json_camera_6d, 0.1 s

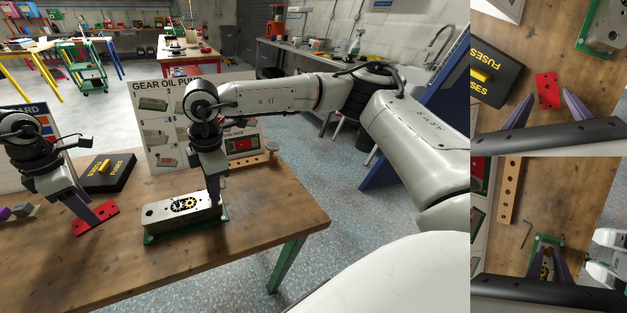R -59 100 474, 0 76 65, 41 59 -70, 23. L -397 146 476, 0 76 65, 70 46 -54, 76. Base. Camera 460, 0 -76 -65
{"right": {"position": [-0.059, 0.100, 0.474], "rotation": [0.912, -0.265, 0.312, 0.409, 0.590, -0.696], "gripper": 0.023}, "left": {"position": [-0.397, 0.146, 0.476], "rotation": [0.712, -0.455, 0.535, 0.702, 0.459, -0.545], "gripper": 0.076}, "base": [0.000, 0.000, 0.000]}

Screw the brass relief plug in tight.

{"right": {"position": [-0.059, 0.100, 0.474], "rotation": [0.929, -0.239, 0.281, 0.369, 0.601, -0.709], "gripper": 0.033}, "left": {"position": [-0.398, 0.146, 0.476], "rotation": [0.712, -0.455, 0.535, 0.702, 0.459, -0.544], "gripper": 0.076}, "base": [0.000, 0.000, 0.000]}
